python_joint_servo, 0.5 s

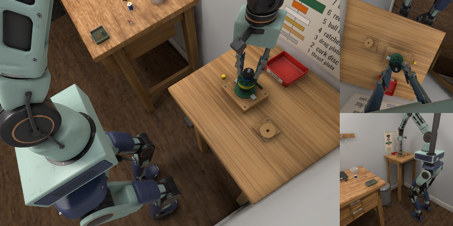R joints -9 38 -26 94 19 53 123, 551 -85 958, 0 0 -100, -55 83 0, 36. Torso joints 381. Base. Camera 243 -357 1479, 8 48 -87, 85 -50 -19
arm.servo_j([-0.161, 0.657, -0.451, 1.635, 0.339, 0.931, 2.140])
arm.gripper.move(0.036)
torso.move(0.381)
base.move(0.000, 0.000, 0.000)

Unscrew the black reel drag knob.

arm.gripper.move(0.017)
